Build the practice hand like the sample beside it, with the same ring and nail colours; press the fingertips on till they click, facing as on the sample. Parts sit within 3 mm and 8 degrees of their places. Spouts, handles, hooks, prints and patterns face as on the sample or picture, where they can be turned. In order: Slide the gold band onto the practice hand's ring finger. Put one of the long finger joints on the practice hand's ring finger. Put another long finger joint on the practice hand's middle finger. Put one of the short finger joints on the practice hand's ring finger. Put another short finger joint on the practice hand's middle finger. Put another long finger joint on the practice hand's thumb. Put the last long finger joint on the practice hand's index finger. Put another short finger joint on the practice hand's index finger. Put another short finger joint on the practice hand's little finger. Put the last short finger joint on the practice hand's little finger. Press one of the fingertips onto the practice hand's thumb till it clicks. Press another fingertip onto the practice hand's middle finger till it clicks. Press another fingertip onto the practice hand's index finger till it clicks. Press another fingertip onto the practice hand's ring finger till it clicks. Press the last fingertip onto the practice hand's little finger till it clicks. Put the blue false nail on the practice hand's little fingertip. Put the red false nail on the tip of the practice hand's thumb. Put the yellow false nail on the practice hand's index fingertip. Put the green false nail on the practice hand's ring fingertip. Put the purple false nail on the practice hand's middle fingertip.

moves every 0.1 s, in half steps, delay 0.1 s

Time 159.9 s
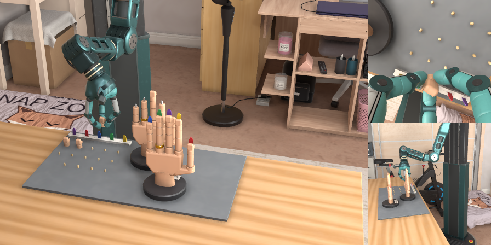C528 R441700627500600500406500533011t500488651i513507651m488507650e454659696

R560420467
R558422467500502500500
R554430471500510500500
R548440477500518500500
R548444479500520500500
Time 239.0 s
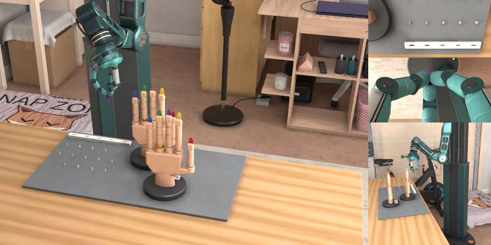C528 R444683647499600500429500570002t500492652i509505652m492504653e461663712

R588452483502508498500
R582458481500512500500
R578462475500510500500
R576462465500508500500
R569466451500502500500
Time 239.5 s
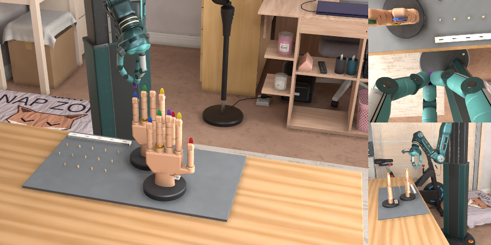C528 R465670641500600500434500575002t500492652i509505652m492504653e464662704

R559472441500496500500
R547478433500490498500
R537484430500486498500
R525490440500488500500
R517494456
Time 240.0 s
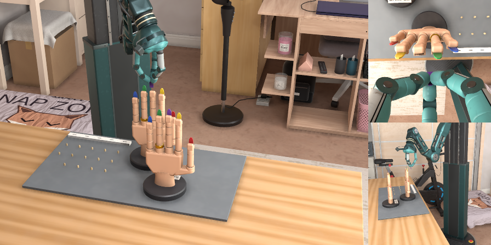C528 R478663624500600501429500571002t500492652i509505652m492504653e468655685

R512498476
R508500490
hold
hold
hold
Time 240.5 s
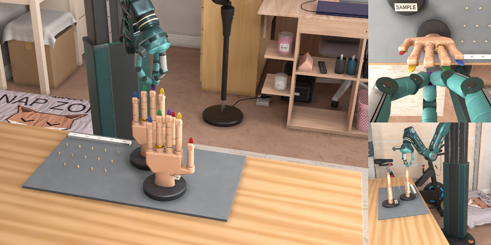C528 R479662619500600500429500570002t500492652i509505652m492504653e469653680

hold
Rm509494494
R506504502
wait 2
R506504500
hold
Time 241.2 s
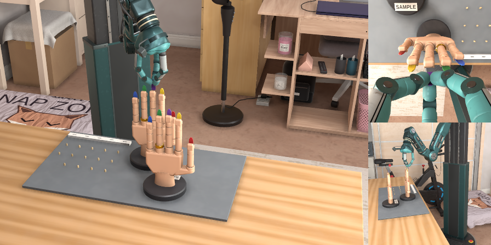C528 R479662620500600500429500570002t500492652i509505652m492504652e469653680

R504504498500502500500
R502504492500508500500
R502506486500514502500m509494495
R504510488500512502500m509494495
R504516496m509494495
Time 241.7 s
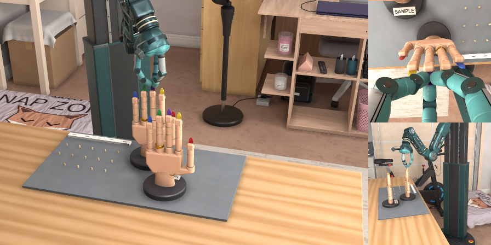C528 R479663617500600500434500575002t500492652i509505652m492504652e470653680

R504518500m509493494
R504518502m509493494
Rm509493495
R506510500m509493495
Rm509493495
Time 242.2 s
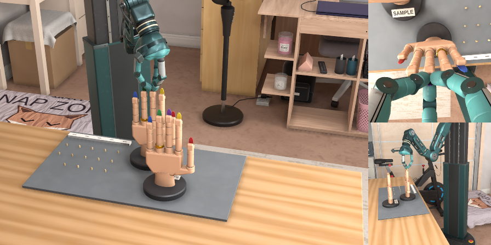C528 R478665617500600500434500576001t500492652i509505652m492504652e470654682

Rm509493495
Rt500505498i494497497m508494495
R504506500t500504498i495497497m507494495
R504504500t500503499i496498498m505496497
Rt500501499i499499499m502499499
Rt500499500i501500500m500500501
Rt500499500i501501500m499500500
Rt500498500i502501500m499501500
Rt500497500i502501500m498501499
Rt500496500i503502500m497502499
